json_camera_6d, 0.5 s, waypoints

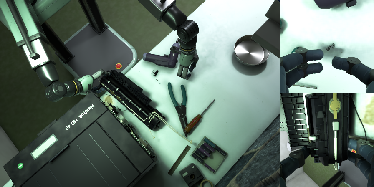R -157 -57 1001, 60 -21 77, -43 74 53, 56, tips 0 -37 145, 12 37 147, -12 37 146. L 217 -90 1001, 19 55 82, 63 -71 32, 12, tips 0 16 130, 12 -14 131, -12 -14 131. Camera 1765, -9 -32 -94
{"right": {"position": [-0.157, -0.057, 1.001], "rotation": [0.677, 0.646, -0.353, -0.426, 0.735, 0.528], "gripper": 0.056, "thumb": [0.000, -0.037, 0.145], "index": [0.012, 0.037, 0.147], "middle": [-0.012, 0.037, 0.146]}, "left": {"position": [0.217, -0.090, 1.001], "rotation": [-0.752, -0.452, 0.480, 0.631, -0.705, 0.323], "gripper": 0.012, "thumb": [0.000, 0.016, 0.130], "index": [0.012, -0.014, 0.131], "middle": [-0.012, -0.014, 0.131]}}

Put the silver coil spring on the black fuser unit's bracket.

{"right": {"position": [-0.158, -0.057, 1.000], "rotation": [0.677, 0.646, -0.354, -0.424, 0.735, 0.529], "gripper": 0.042, "thumb": [0.000, 0.001, 0.131], "index": [0.012, 0.005, 0.137], "middle": [-0.012, 0.005, 0.138]}, "left": {"position": [0.217, -0.088, 1.003], "rotation": [-0.664, -0.540, 0.517, 0.733, -0.605, 0.310], "gripper": 0.012, "thumb": [0.000, 0.015, 0.130], "index": [0.012, -0.014, 0.131], "middle": [-0.012, -0.014, 0.131]}}
